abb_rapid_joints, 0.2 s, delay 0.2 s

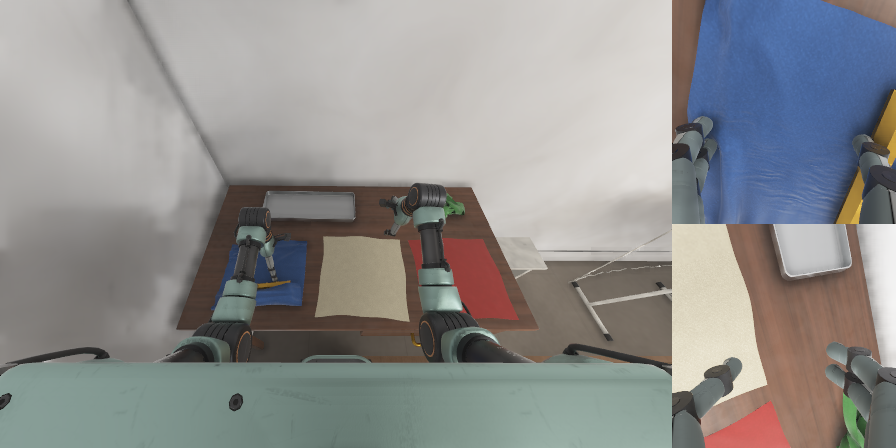R joints 17 -2 92 8 -87 12, 591 -173 927, 37 15 -91, 92 -22 34, 79, tips 0 -49 146, 12 47 147, -12 47 147. L joints 13 -2 82 -3 -98 14, 486 241 818, -3 0 -100, -97 -24 3, 126, tips 0 75 146, 12 -74 146, -12 -73 147. Torso joints 807. Base. Head 0 55. Camera 126 24 1560, 57 -1 -82, 0 -100 2
T_ROB_R: MoveAbsJ [17.1,-1.9,92.4,7.7,-87.1,12.3], vmax, fine, tool0;
T_ROB_R: g_MoveTo 79.0;
T_ROB_R: Set_thumb [0.0,-48.7,145.8];
T_ROB_R: Set_index [11.5,47.5,146.5];
T_ROB_R: Set_middle [-11.5,47.4,146.8];
T_ROB_L: MoveAbsJ [13.5,-1.9,82.4,-2.9,-97.6,13.8], vmax, fine, tool0;
T_ROB_L: g_MoveTo 126.1;
T_ROB_L: Set_thumb [0.0,74.7,145.6];
T_ROB_L: Set_index [11.5,-74.2,146.5];
T_ROB_L: Set_middle [-11.5,-73.0,147.2];
Set_torso [807.4];
Set_base [0.0,0.0,0.0];
Set_head [0.1,54.9];

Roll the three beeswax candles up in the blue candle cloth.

T_ROB_R: MoveAbsJ [17.1,-1.9,92.5,7.8,-87.1,12.3], vmax, fine, tool0;
T_ROB_R: g_MoveTo 79.5;
T_ROB_R: Set_thumb [0.0,-49.0,145.8];
T_ROB_R: Set_index [11.5,48.4,146.4];
T_ROB_R: Set_middle [-11.5,47.6,146.7];
T_ROB_L: MoveAbsJ [14.3,-1.9,83.5,-2.8,-99.8,13.7], vmax, fine, tool0;
T_ROB_L: g_MoveTo 126.0;
T_ROB_L: Set_thumb [0.0,74.6,145.5];
T_ROB_L: Set_index [11.5,-74.0,146.6];
T_ROB_L: Set_middle [-11.5,-74.2,146.6];
Set_base [0.1,0.1,0.0];
